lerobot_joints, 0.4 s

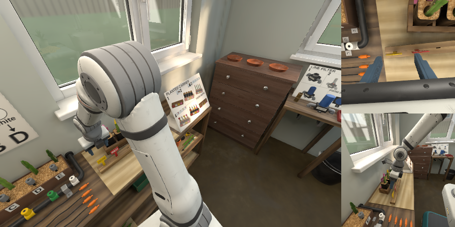R joints -17 16 121 -3 27 7, 530 137 174, 27 6 -96, 21 -98 0, 62. Torso joints 408. Camera -7 100 730, 63 -45 -63, -59 -81 0
{"j1.pos": -16.8, "j2.pos": 15.9, "j3.pos": 120.8, "j4.pos": -3.0, "j5.pos": 27.2, "j6.pos": 7.0, "grip.pos": 56, "t1.pos": 407.8}

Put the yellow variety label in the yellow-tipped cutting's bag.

{"j1.pos": -18.8, "j2.pos": 19.1, "j3.pos": 124.2, "j4.pos": -4.8, "j5.pos": 20.7, "j6.pos": 9.7, "grip.pos": 56, "t1.pos": 407.8}
